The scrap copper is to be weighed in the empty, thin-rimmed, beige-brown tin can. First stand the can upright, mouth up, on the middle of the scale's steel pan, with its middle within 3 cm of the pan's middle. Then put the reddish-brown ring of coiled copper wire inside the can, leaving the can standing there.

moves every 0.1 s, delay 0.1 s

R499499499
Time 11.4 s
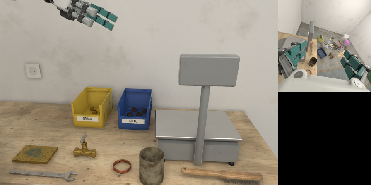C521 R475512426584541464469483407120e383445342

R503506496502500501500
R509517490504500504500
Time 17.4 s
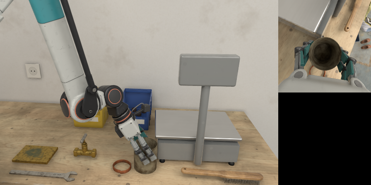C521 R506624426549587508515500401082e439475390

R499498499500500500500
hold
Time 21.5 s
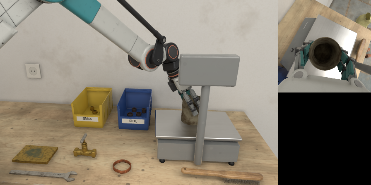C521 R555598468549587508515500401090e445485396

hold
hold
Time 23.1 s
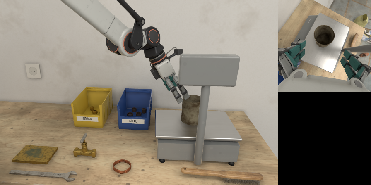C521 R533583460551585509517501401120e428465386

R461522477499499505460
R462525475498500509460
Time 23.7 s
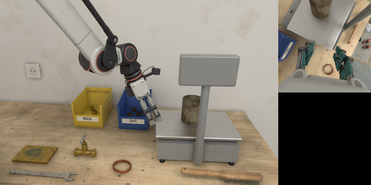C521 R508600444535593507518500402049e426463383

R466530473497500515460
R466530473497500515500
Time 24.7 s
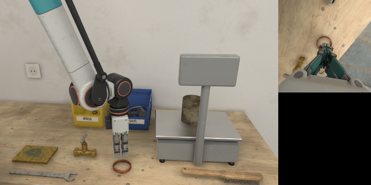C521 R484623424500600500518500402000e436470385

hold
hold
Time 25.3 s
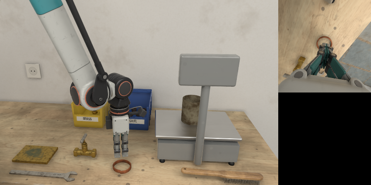C521 R484623424500600500518500402000e436470385

hold
R499510499
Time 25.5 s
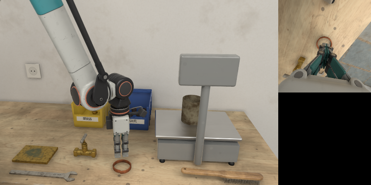C521 R484623424500600500518500402000e436470385

R499521500
R500521501
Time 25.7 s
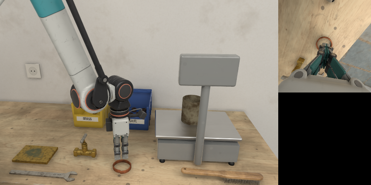C521 R484630424500600500518500402000e439474388

R499516500
R498513499
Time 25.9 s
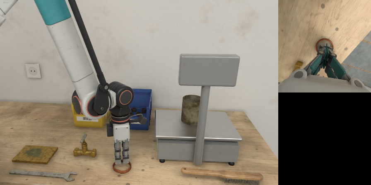C521 R484633424500600500518500402000e442477390

R498511499
R499505499
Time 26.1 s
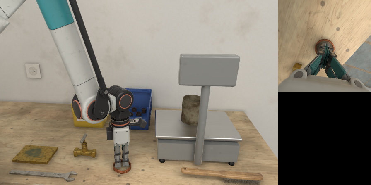C521 R484636424500600500518500402000e443479391

hold
hold
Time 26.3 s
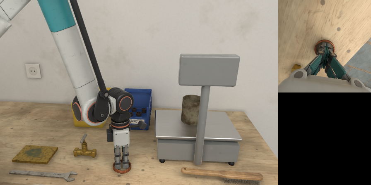C521 R484636424500600500518500402000e443480391

hold
R499499499
R499499499500500500517
hold
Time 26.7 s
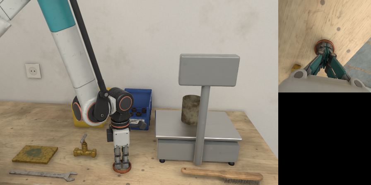C521 R484636424500600500518500402000e444480392

hold
hold
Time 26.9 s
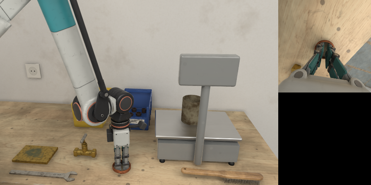C521 R484636424500600500518500402015e443480391

R499491499
R499477499
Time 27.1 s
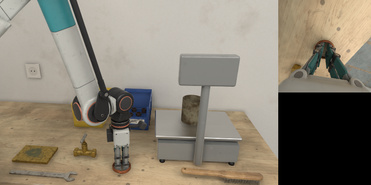C521 R484635424500600500518500402015e443479391

R499465499
R499457499
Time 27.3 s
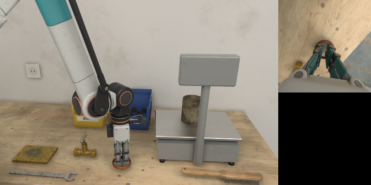C521 R484625424500600500518500402015e438473387

R499465499
R498483499
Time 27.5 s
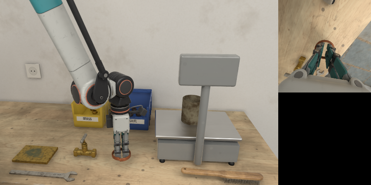C521 R484619424500600500518500402015e433468383

hold
R500499500
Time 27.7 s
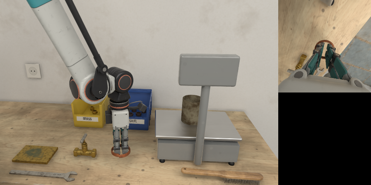C521 R484619424500600500518500402015e433467383

hold
hold
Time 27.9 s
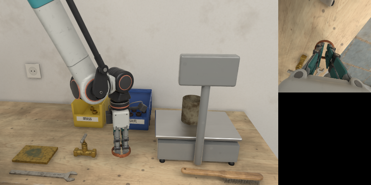C521 R484619424500600500518500402015e433467383

hold
R499495500501500499500
R502480503504500496500
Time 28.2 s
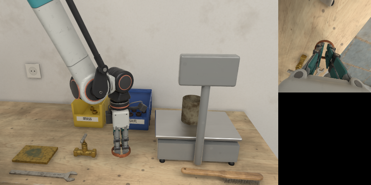C521 R484617424501600501518501402015e433467383

R504463506507500492500
R506454509509500488500
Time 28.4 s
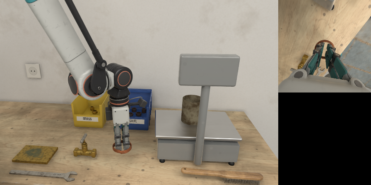C521 R485610426506600505518504402015e427462378

R510452513510500487500
R518456518511500487500
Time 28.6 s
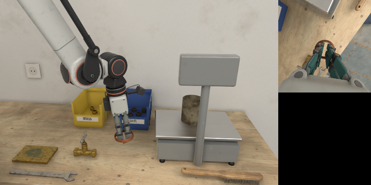C521 R489598429518597514519511402015e419456372

R525461523511500486500
R530468527511500486500
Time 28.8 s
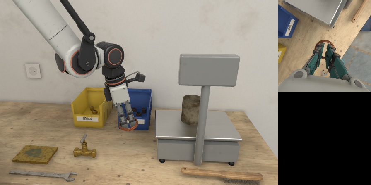C521 R493592433525595520520515403015e414453369

R533474529511499486500
R536478530510499488500
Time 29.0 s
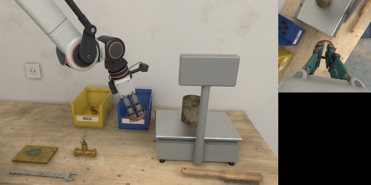C521 R501586440534590528522521405015e414453369

R536480530508500491500
R537482529502500498500
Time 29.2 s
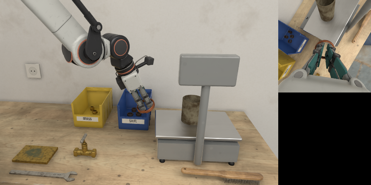C521 R509582447539586533524525406015e416454370

R539484528496500505500
R541488525492500509500
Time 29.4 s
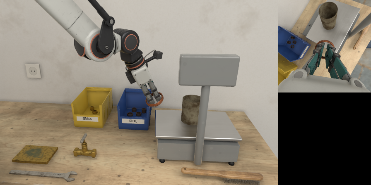C521 R517579453536588530523523405015e420457374

R542491522490500511500
R543493519489500512500
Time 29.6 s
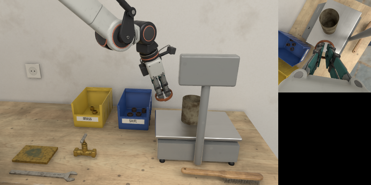C521 R527577458528593522521517404015e428462379

R545496517489500513500
R545499514491500512500
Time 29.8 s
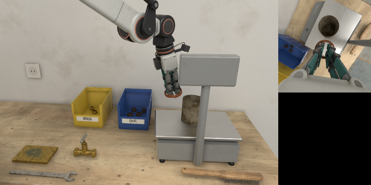C521 R537577463518598514520510402015e438471385

R542500512492500511500
R534500509492500510500
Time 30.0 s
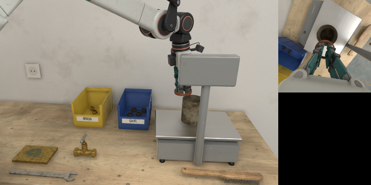C521 R547577466508599507519505402015e447483391

R524500505493500508500
R512500502496500504500
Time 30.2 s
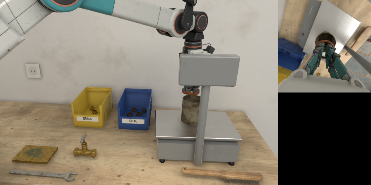C521 R553578467501600501519501402015e455495395

hold
hold
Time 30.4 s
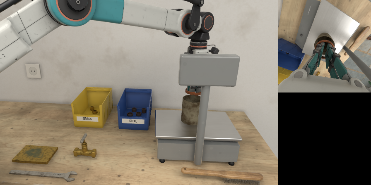C521 R554578467500600500519500402015e456497396

hold
hold
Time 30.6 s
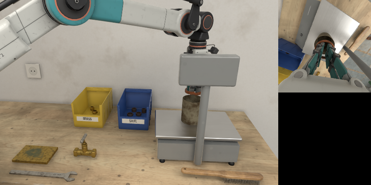C521 R554578467500600500519500402015e456497396

R500511500
R500524500501501501500
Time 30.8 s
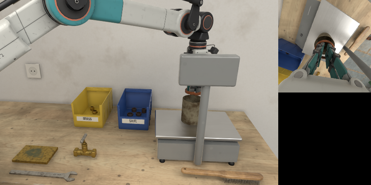C521 R554582468500600500519500402015e456498396

R500530500
R499530499500500500500
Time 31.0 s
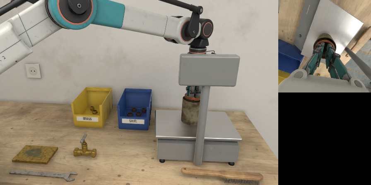C521 R555587468499600501518501402015e458501397

R498531499
R498530499
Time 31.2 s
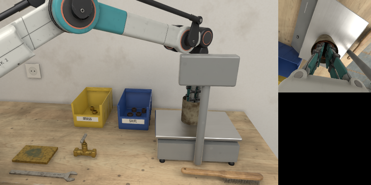C521 R554597468500600500518500402015e458503398

R499527499
R499523499
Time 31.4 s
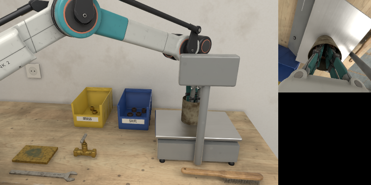C521 R555602468500600500518500402015e460506399

R499517499
R499512499
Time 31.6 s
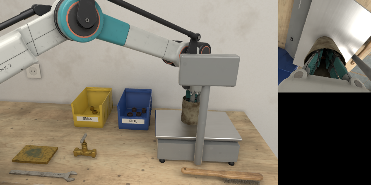C521 R555606468500600500518500402015e460508399

R498505499
R498500499
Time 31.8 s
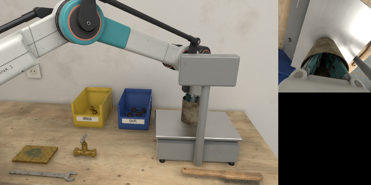C521 R555608468500600500518500402015e461509399

hold
hold
hold
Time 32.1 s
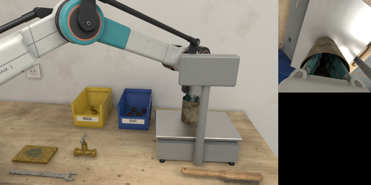C521 R554608468500600500518500402015e461509399

hold
R499497499
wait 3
R499497499500500500492
R499497499500500500492
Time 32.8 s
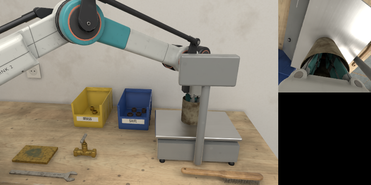C521 R555608468500600500518500402015e461509399

R499498499500500500492
R498498499500500500495
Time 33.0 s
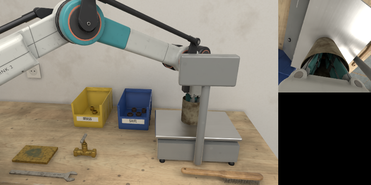C521 R555608468500600500518500402007e461509399

R499498499500500500493
R499498499
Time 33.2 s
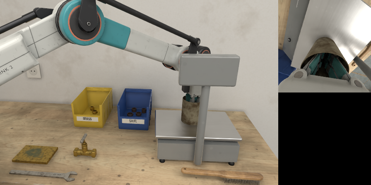C521 R554608468499600500518500402001e461509399

hold
hold
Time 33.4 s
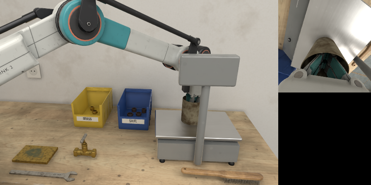C521 R555608468499600500518500402000e461509399

R499491499
R499477499
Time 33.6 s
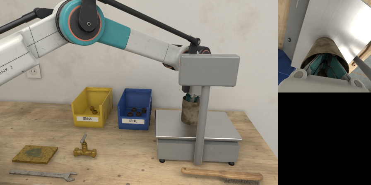C521 R555608468499600500518500402000e461509399

R498465499
R498457499
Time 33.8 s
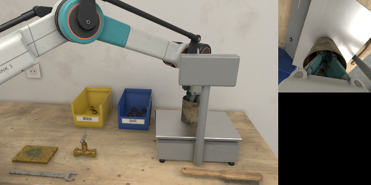C521 R555602468499600500518500402000e459505398

R499454499501500499500
R499454499502500497500
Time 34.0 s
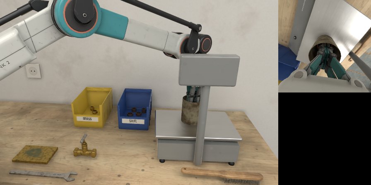C521 R554592468500600500518500402000e458501397

R494458499504500494500
R486463501508500489500
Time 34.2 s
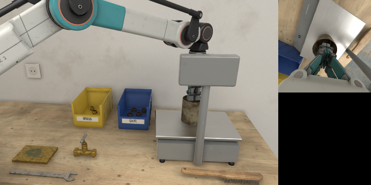C521 R554583468502600502518502402000e454494395

R476471501510500486540
R467482501510500486540
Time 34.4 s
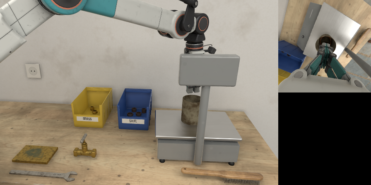C521 R549574468514598511519508402000e446481391

R463490501510500486540
R461492502510500486540
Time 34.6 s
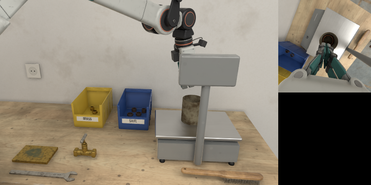C521 R543573469522596516520512403023e437471386

R464492501510500487540
R469493501508500489540
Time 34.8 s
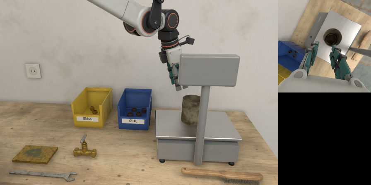C521 R533571469535590526522519404062e429464382

R479495500505500493540
R490497499502500497535
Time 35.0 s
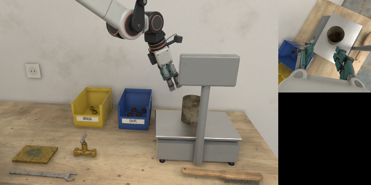C521 R528570469540587529523522405102e424461380

hold
R500499499
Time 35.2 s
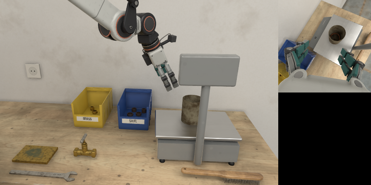C521 R528570469541586530523522405118e424461380

hold
R498498499
